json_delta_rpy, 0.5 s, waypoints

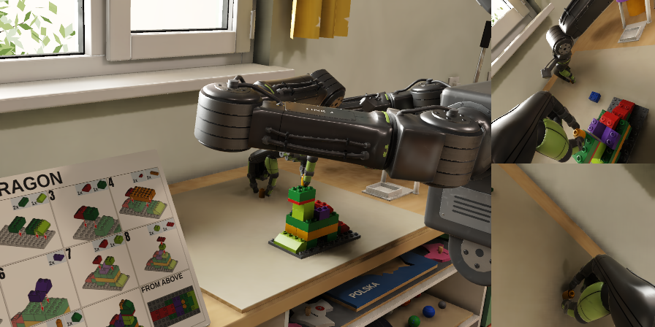R 655 -63 31, -1 0 -100, 98 18 -1, 10, tips 15 29 125, 15 65 126, 7 43 74, -10 40 66, -21 39 60. L 407 82 162, 1 -2 -100, -85 52 -2, 6, tips 15 -28 124, 17 -53 126, 6 -45 63, -10 -43 56, -22 -42 51. Base. Camera -398 1085 558, 67 -69 -28, -70 -71 6

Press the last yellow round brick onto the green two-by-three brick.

{"right": {"position": {"x": 0.2, "y": -0.6, "z": -0.7}, "rotation": {"roll": 0.0, "pitch": -0.1, "yaw": 0.0}, "grip": 0.00, "thumb": {"thumb_x": 0.5, "thumb_y": 9.0, "thumb_z": -2.1}, "index": {"index_x": 1.6, "index_y": -12.3, "index_z": -2.3}, "middle": {"middle_x": 0.0, "middle_y": 0.0, "middle_z": -0.9}, "ring": {"ring_x": 0.0, "ring_y": 0.0, "ring_z": -0.8}, "little": {"little_x": -0.4, "little_y": -0.1, "little_z": -0.6}}, "left": {"position": {"x": 0.0, "y": 0.2, "z": -4.0}, "grip": 0.00, "thumb": {"thumb_x": 1.7, "thumb_y": -12.7, "thumb_z": -3.0}, "index": {"index_x": 2.0, "index_y": 12.8, "index_z": -5.0}, "middle": {"middle_x": 0.0, "middle_y": 0.0, "middle_z": -0.1}, "ring": {"ring_x": -0.1, "ring_y": -0.3, "ring_z": -0.3}, "little": {"little_x": 0.4, "little_y": 0.0, "little_z": 0.0}}, "base": {"forward": 0.0, "left": -0.1, "turn_left": 0.0}}
